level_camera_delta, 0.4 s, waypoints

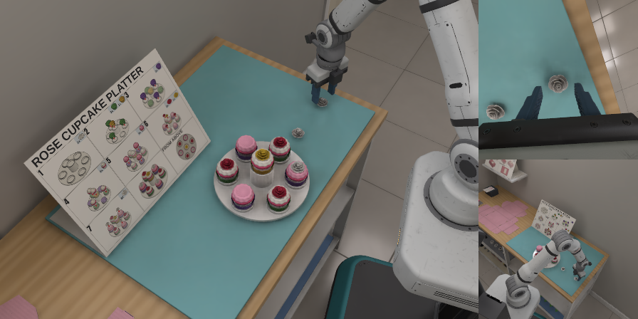R 229 1045 1016, 1 100 0, 82 -1 58, 50. Camera 1096, -1 80 60, 100 1 0

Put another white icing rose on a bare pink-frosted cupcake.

R499521500500500500500
